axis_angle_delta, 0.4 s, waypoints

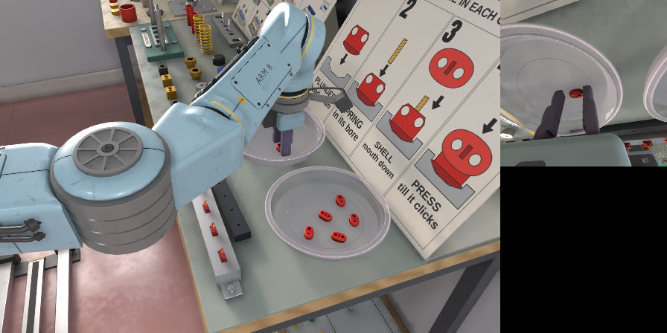R 714 138 16, 0 0 -100, -2 -100 0, 29. Base. Camera 499 -358 445, 22 72 -66, 95 -31 -2

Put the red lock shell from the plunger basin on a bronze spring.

position: 0.0 0.0 0.0; rotation: 0.78 -0.59 0.20 0.1; gripper: 1.9
base: 0.0 0.0 0.0
